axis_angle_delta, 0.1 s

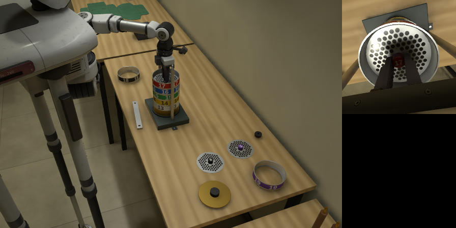R 641 6 217, 0 -1 -100, -35 -94 1, 20. Base. Camera -131 -947 1034, 49 58 -65, 76 -64 0

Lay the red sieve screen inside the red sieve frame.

position: 0.0 0.0 -0.4; rotation: 0.12 -0.99 0.07 0.1; gripper: 0.0
base: 0.0 0.0 0.0
